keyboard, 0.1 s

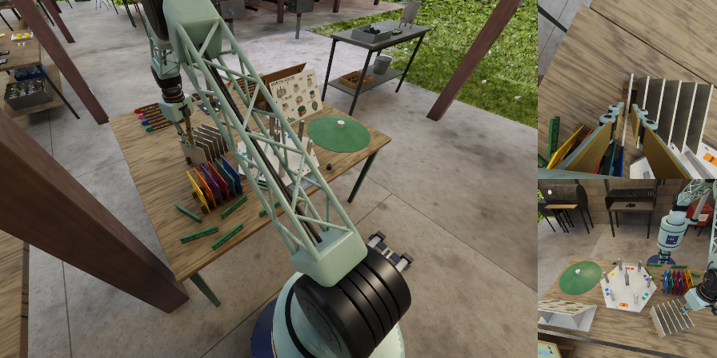R -413 678 865, 0 100 -1, 49 0 87, 18. Base. Camera 848, 0 74 67, 100 0 0

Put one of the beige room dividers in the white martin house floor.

> f4
